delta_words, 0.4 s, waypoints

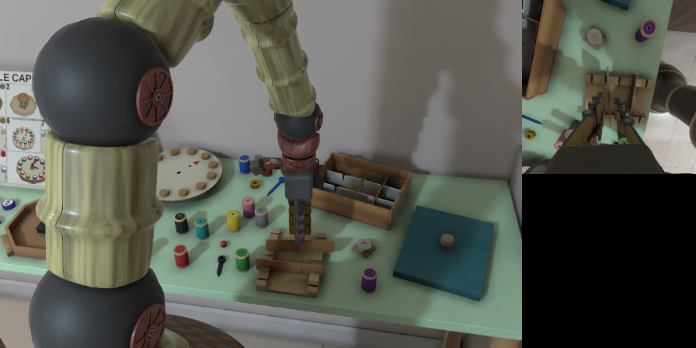R 40 766 800, 0 100 0, -8 0 -100, 18. Base. Camera 843, -3 61 79, 100 5 0

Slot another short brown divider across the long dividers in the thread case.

R down 24 tipaway 0 close 18 B500500500
